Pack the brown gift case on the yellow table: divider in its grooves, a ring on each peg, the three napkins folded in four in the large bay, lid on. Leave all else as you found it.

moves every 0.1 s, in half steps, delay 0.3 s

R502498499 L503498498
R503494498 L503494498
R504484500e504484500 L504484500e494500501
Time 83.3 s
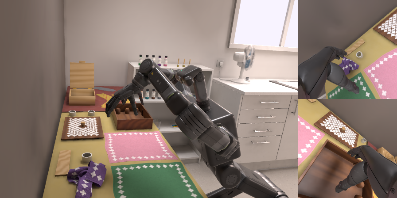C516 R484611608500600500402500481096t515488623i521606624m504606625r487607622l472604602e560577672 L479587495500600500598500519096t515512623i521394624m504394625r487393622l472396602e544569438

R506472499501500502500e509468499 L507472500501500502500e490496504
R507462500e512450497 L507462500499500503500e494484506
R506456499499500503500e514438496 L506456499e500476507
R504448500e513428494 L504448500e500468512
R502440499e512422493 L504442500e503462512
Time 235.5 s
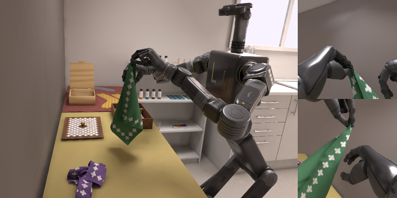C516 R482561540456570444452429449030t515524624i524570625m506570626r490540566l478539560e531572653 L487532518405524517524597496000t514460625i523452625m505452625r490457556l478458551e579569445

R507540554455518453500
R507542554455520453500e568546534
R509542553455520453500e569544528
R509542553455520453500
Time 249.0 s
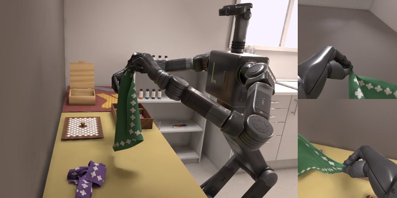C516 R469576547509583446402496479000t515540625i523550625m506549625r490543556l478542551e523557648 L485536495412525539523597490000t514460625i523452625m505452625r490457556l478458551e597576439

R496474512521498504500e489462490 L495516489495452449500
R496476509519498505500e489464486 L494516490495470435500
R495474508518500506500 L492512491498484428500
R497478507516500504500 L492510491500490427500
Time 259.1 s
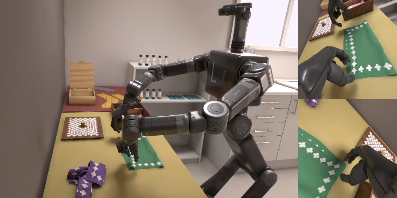C516 R476625548521597509412523459043t515518624i524576626m506576625r490540566l479539559e518561627 L494629486524596512549499413043t515482624i524425625m506424625r490460566l479461560e568570456

R522498447487424506500 L536488581494510513500
R522498447487424506500 L539496591495512515500
R521498450487426506500 L539498591496512516500
R520498448487424506500 L539498591495510515500
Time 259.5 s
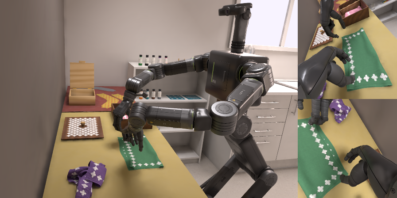C516 R479623538514599510440517422044t515517624i524576626m506576625r490540566l479539559e517562625 L499623497517598507545499411044t515483624i524424625m506423625r490460566l479461560e573569451

R521498450488424507500 L538498589495510515500e501504502
R521498450488424507500 L535508580494510513500
R521502450488426507500 L530520568496508512500
R516518457489434505500 L524536551496506509500
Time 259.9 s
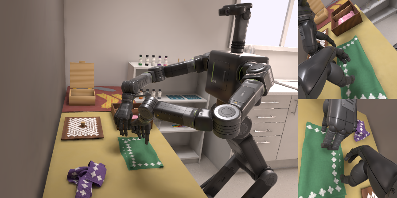C516 R483623528506600507485508401044t515517624i524576626m506576625r490540566l479539559e518565617 L506623515507600503538500408044t515483624i524424625m506423625r490460566l479461560e575571450

R514540466491448505500 L517546536499504505500
R508560483495468503500 L510550520
R506566494 L504548507
R501546502 L502530503
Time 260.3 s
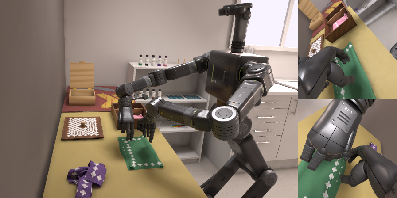C516 R486626519501600501528501404044t515517624i524576626m506576625r490540566l479539559e520569603 L510629525501600500534499406044t515483624i524424625m506423625r490460566l479461560e574575452

R501520502
hold
hold
hold
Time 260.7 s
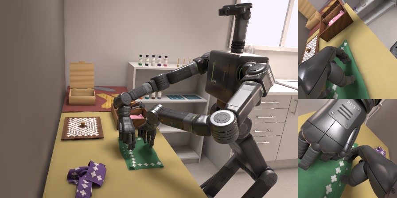C516 R486636518500600500534500406044t515517624i524576626m506576625r490540566l479539559e523573597 L510636526501600500534500406044t515483624i524424625m506423625r490460566l479461560e575578454

hold
hold
L499498503
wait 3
R503508498500506500500 L501508490499506503500
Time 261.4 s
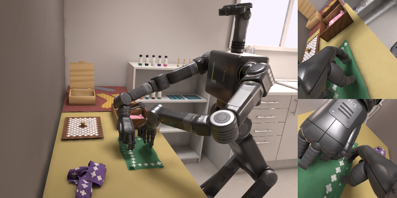C516 R486636518500600500534500406044t515517624i524576626m506576625r490540566l479539559e523573597 L510636526501600500534500406044t515483624i524424625m506423625r490460566l479461560e575578454

R505520492500510500500 L500520481499510503500
R507528493 L500528481
R504526495501504502500e504504488 L499528491500504500500
R503516501 L502518499
R501504502 L501508502
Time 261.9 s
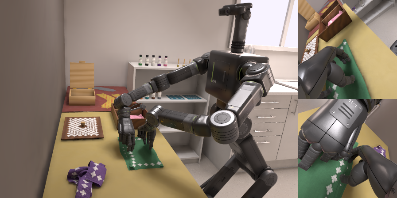C516 R486639517500600500530500405044t515517624i524576626m506576625r490540566l479539559e524574597 L510638524500600500530500405044t515483624i524424625m506423625r490460566l479461560e576579454

Ri500501500
Ri500501500m500501500 Li500499500
hold
Rt500505500i500495500m500496500 Lt500494500i500504500m500505500
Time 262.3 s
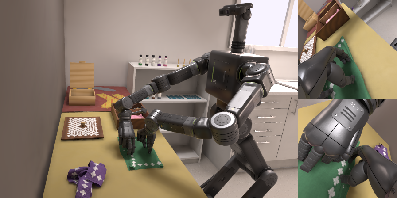C516 R487641516499600500529500404044t515517624i524576626m506576625r490540566l479539559e524574596 L510641523499600500529500404044t515483624i524424625m506424625r490460566l479461560e576580455

Lt500495500
Ri500495500m500496500 Lt500495500i500504500
Rt500504500i500495500m500496500 Lt500495500i500504500m500504500
Ri500495500m500496500 Li500504500m500504500
Rt500504500i500495500m500496500 Lt500495500i500504500m500504500
